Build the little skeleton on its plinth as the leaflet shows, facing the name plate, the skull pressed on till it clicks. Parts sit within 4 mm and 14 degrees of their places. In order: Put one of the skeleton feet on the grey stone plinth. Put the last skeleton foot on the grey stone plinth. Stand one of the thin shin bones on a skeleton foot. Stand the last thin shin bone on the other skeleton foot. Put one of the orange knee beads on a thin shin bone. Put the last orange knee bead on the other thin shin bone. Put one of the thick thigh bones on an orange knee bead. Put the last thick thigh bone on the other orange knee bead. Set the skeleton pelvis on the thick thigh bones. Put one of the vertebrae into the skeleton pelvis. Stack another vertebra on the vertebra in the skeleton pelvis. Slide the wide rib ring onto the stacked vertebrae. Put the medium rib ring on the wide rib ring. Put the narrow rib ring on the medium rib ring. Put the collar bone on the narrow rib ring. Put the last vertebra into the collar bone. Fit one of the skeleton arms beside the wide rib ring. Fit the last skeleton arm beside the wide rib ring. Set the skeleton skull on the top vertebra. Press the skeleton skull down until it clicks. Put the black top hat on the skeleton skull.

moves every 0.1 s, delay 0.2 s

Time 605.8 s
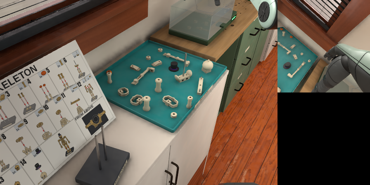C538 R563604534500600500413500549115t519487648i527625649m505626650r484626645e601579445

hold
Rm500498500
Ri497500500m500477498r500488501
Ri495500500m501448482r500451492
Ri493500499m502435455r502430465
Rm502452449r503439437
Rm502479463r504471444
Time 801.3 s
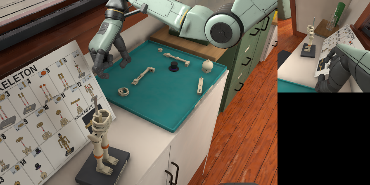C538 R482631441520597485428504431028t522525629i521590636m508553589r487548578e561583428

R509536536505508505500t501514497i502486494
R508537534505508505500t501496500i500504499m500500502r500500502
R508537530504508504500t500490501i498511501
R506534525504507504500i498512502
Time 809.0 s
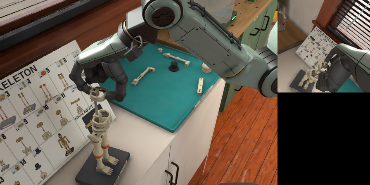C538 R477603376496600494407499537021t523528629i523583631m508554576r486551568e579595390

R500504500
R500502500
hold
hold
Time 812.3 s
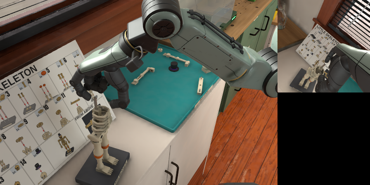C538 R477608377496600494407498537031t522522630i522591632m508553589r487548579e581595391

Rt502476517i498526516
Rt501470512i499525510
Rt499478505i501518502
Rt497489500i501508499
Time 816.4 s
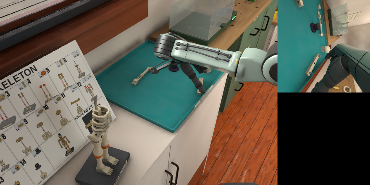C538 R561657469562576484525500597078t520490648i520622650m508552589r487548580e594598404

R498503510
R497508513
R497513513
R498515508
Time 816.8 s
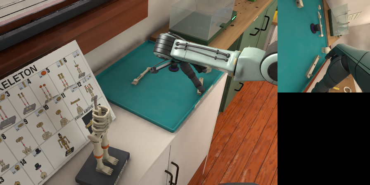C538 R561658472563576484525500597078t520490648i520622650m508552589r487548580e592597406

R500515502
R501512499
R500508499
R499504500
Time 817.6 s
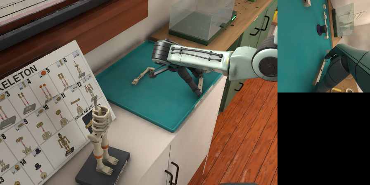C538 R560666475562576484525500597078t518490648i520622650m508552589r487548580e589596409

Rt501506500i499495500
hold
Rt501506501i500496500
Rt500506500i500495500
Rt500507500i500495500
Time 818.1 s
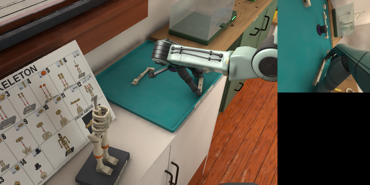C538 R560666475562576484525500597071t519494648i519616650m508552589r487548580e589596409

Ri500495500
Rt500502501i500498501
Rt500506502i501493502m500500498r500501498
Rt500509502i501489502m500500496r500500496
hold
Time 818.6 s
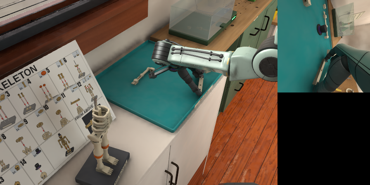C538 R560666475562576484525500597067t519497648i519614650m508552589r487548580e589596408

R501496500m500500496r500500496
R501491500i501491501m500500496r500500497
R500486500i500494500m500500496r500500497
R500483500t501508501i500494500m500500496r500501497
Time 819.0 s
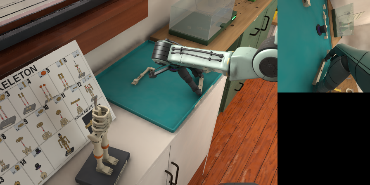C538 R560665475562576484525500597064t519499649i520610651m508552584r487548575e590597408

R500485500
R500489500t501508501i500493501m500500496r500501497
R500495500
Ri500492501m500501497r500501497
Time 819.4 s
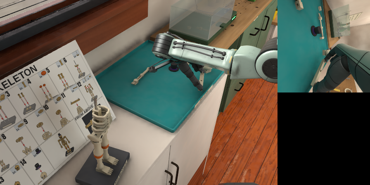C538 R560659475562577484524500597063t519499649i519610650m508553580r487549572e591597407

hold
hold
R499495498500498500500m500501499r500501499
R497491496500494500500
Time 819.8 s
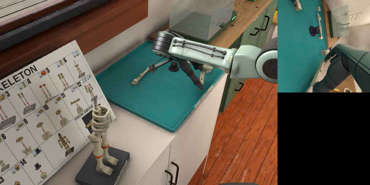C538 R560658475562577484524500597064t519499649i519610651m508553576r486550568e591597407

R493487492500491500500
R489484488500488500500
R486483483500484499500
R483482481500482499500
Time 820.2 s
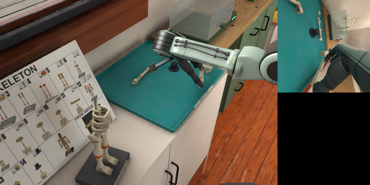C538 R558653472564577491514500599064t519499649i519610651m508554576r486551568e595598404

R482482479500482500500
R482483478499482500500
R481484479499482499500t499508501i501492501
R481484479500482499500
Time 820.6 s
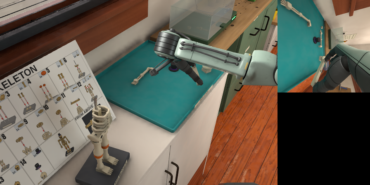C538 R550645464564576509486499599064t519499649i519610651m508554576r486551568e602599399

R481484478500482500500
R481485478499482500500
R481485478499481499500
R482485478499481499500
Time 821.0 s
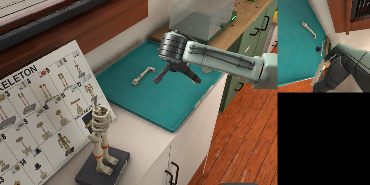C538 R541638455560576527459499591064t519499649i520610651m508554576r486551568e607599397

R482485478499482500500
R481486478499482500500
R481486478500482500500
R481486478500482500500
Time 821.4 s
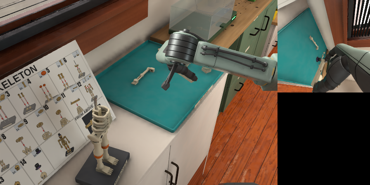C538 R533631446550575543435500576064t518499649i520610651m508554576r486551568e612599397

R481486478499482500500
R481486479499481499500
R482486479500481499500
R482487479500482500500
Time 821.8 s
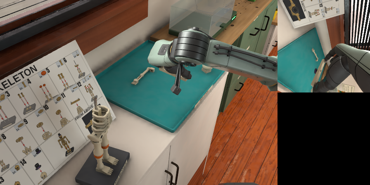C538 R524625437536575555416501554064t518499649i520610651m508554576r486551568e614598398

R481487478499482500500
R481486479499481500500t501508501
R482486479499481500500
R482487479499482500500
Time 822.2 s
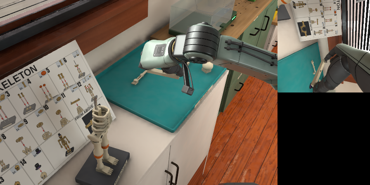C538 R515618427520575564404502528064t518499649i520610651m508554576r486551568e614598398

R481487479500482500500
R481487480500481500500
R482488480499481499500
R482487480499481499500
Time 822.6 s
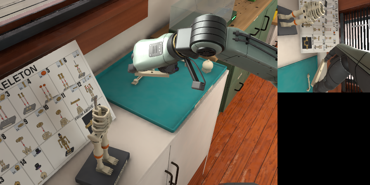C538 R506612418501574567400502499064t519499649i520610651m508554576r486551568e613598398

R481487480500481500500
R481488480500482500500
R481488480499482500500
R481488480499481500500
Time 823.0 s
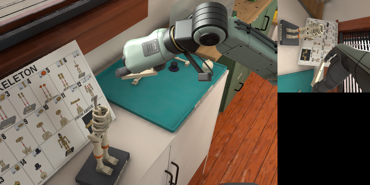C538 R497607408483574565405503470064t519499649i520610651m508554576r486551568e609599398

R481488480499481500500
R481489480499481500500
R480489481499482500500
R480489481500482499500
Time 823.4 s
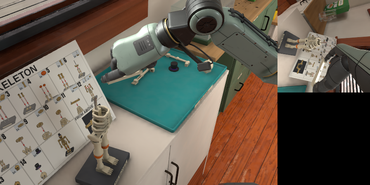C538 R488601399465575557417504444064t519499649i520610651m508554576r486551568e602599396

R480489480500481499500
R480490480499481500500
R480491481499482500500
R481493481499482499500
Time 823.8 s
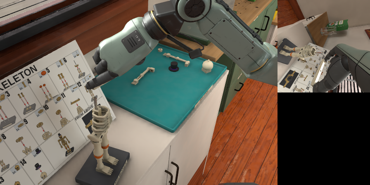C538 R478596389451575545436504423064t519499649i520610651m508554576r486551568e591598396

R483495483499484499500
R485497486500487500500
R490501491500491500500
R495503495499494500500
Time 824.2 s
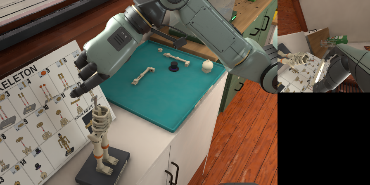C538 R470594381442576531458505409064t519499649i520610651m508554576r486551568e581595396

R498502498
hold
hold
R506500497
